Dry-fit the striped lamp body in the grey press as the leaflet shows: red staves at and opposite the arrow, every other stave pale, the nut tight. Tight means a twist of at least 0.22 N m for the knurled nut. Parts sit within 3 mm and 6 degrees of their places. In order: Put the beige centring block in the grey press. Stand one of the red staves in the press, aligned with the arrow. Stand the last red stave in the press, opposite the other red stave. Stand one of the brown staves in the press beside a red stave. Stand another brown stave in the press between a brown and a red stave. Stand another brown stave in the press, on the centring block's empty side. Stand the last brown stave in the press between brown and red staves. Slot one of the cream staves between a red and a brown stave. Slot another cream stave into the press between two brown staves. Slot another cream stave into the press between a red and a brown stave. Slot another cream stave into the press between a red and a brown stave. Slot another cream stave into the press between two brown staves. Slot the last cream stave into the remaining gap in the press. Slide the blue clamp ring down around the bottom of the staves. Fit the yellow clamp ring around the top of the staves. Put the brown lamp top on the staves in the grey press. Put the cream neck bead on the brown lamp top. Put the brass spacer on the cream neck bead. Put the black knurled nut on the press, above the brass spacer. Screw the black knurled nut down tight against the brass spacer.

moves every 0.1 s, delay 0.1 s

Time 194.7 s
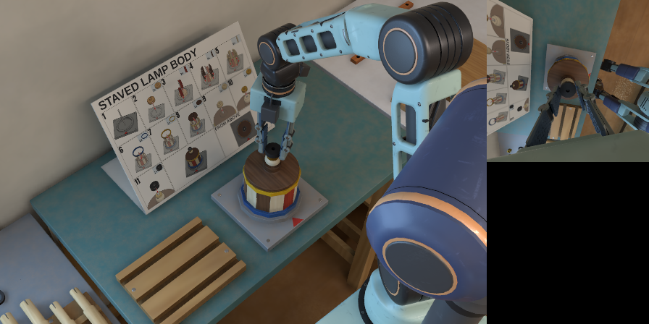C553 R517759461500600499584500446035e558636404

R500500500500551500500
R500500500500551500500
R500500500500552500500
R500500500500551500500
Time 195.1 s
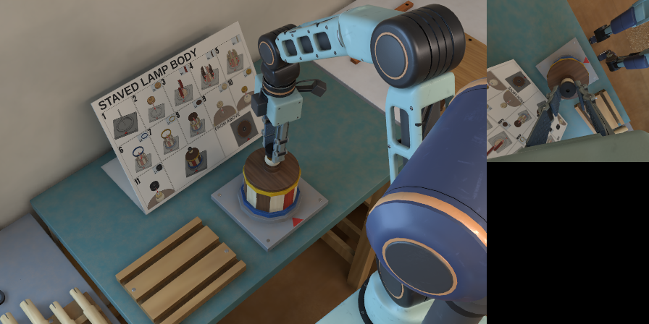C553 R517759461500600500522500402035e555636402

R500500500500551500500
R500500500500551500500
R500500500500551500500
R500500500500552500500
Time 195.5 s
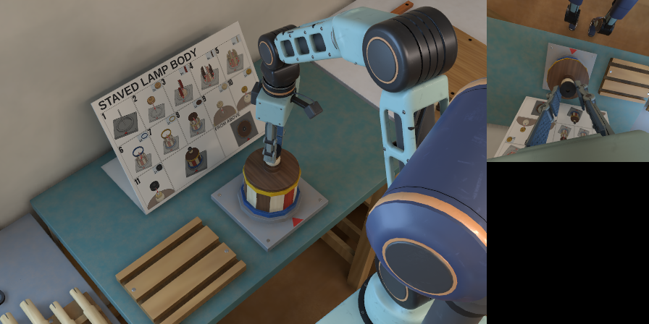C553 R517759461500600500447500415035e552636400

R500500501500552500500
R500500501500551500500
R500500501500551500500
R500500501500551500500
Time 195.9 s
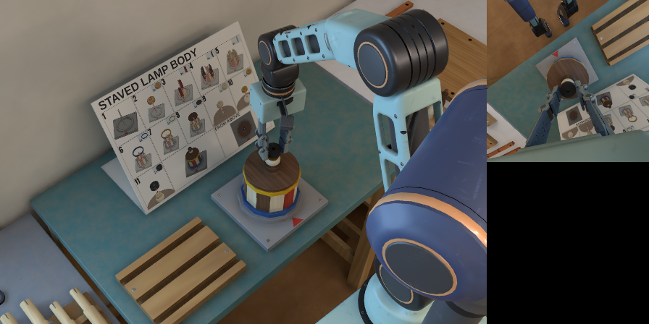C553 R517759461500600500406500467035e550636399

R500500501500552500500
R500500501500551500500
R500500501500551500500
R500500500500552500500
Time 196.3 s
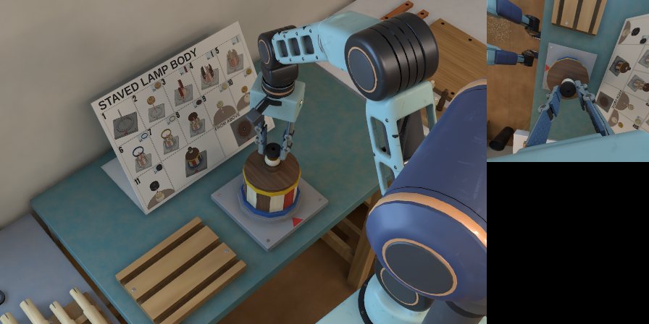C553 R517759461500600500414500552035e546637397

R500500500500551500500
R500500500500551500500
R500500500500552500500
R500500500500551500500
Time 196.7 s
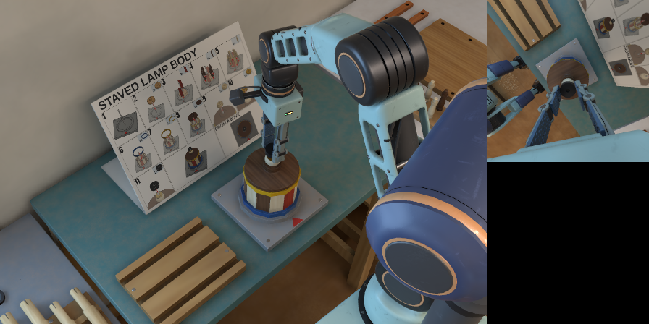C553 R517759461500600499475500597035e542637395

R500500500500552499500
R500500500500550499500
R500500500500538500500
R500500500501525500500
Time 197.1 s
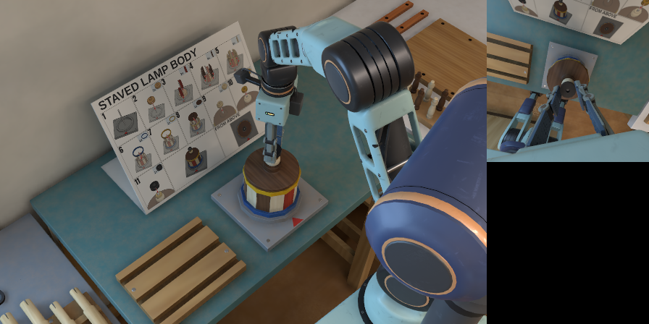C553 R517759461501600499537501593034e539638394

R500500500500498500500
hold
hold
hold
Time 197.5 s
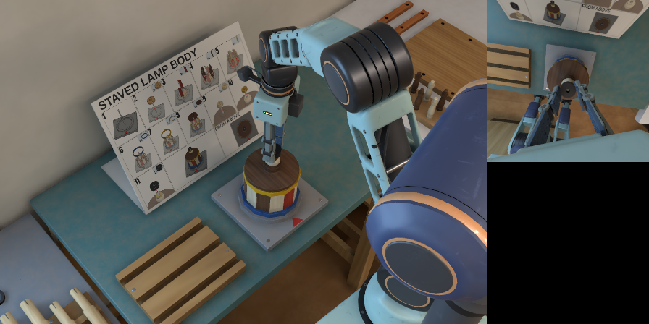C553 R517759461500600499541501591034e538638394

hold
R500500500500499500512
hold
hold
hold
